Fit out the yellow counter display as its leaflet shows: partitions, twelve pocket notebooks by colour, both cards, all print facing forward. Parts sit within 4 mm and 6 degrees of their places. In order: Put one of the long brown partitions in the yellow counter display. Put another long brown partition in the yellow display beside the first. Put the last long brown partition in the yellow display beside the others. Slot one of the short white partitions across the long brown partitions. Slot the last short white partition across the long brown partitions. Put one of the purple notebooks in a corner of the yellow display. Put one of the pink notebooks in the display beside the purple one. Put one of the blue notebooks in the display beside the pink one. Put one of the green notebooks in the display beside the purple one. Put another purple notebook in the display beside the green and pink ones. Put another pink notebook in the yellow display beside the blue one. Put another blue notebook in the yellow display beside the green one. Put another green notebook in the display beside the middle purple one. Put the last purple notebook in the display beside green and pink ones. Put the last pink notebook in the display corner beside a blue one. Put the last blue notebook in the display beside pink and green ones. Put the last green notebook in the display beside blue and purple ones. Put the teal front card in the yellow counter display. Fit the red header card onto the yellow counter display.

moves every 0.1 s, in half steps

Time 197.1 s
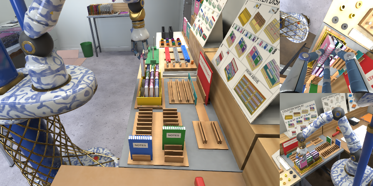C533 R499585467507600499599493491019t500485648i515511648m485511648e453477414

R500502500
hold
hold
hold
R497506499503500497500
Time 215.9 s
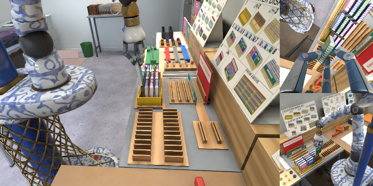C533 R494572422507600499600493495017t500485648i514510647m486510647e428465395

R504566520
R503554514
R504534509502500499500
R502520504
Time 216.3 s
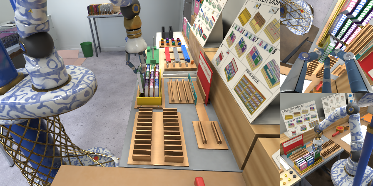C533 R495584425507600499599493492017t500485648i514510647m486510647e437470393

R501508502
R500502500
hold
hold
R499506498498500505500
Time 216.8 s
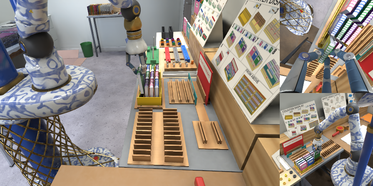C533 R496585425507600499599493492017t500485648i514510647m486510647e438470393

R499514498496502510500
R500516500
R501514502
R499512503
